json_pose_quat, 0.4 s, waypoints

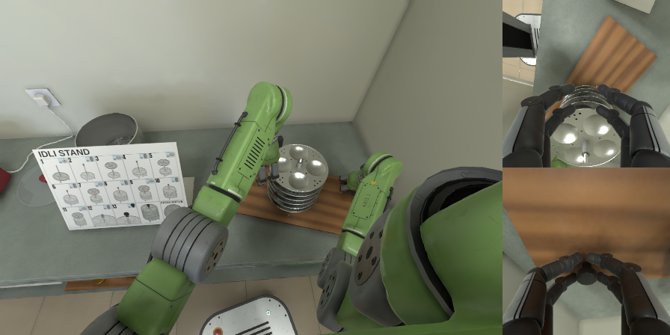R 396 -520 35, 26 -15 -95, 50 86 0, 4, tips 18 -12 144, 18 8 142, -18 23 146, -18 -21 146. L 456 -178 227, 0 3 -100, 100 1 0, 33, tips 18 25 147, 18 -25 147, -18 -25 147, -18 24 146. Base. Camera 101 -26 806, 54 -18 -82, -32 -95 0
{"right": {"position": [0.396, -0.520, 0.035], "rotation": [0.145, 0.257, 0.955, -0.037], "gripper": 0.004, "thumb": [0.018, -0.012, 0.144], "index": [0.018, 0.008, 0.142], "middle": [-0.018, 0.023, 0.146], "ring": [-0.018, -0.021, 0.146]}, "left": {"position": [0.456, -0.178, 0.227], "rotation": [0.011, -0.704, -0.710, -0.012], "gripper": 0.033, "thumb": [0.018, 0.025, 0.147], "index": [0.018, -0.025, 0.147], "middle": [-0.018, -0.025, 0.147], "ring": [-0.018, 0.024, 0.146]}, "base": [0.000, 0.000, 0.000]}

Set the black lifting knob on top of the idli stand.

{"right": {"position": [0.397, -0.521, 0.063], "gripper": 0.024, "thumb": [0.018, -0.020, 0.147], "index": [0.018, 0.020, 0.146], "middle": [-0.018, 0.018, 0.147], "ring": [-0.018, -0.019, 0.147]}, "left": {"middle": [-0.018, -0.025, 0.146], "ring": [-0.018, 0.025, 0.146]}}
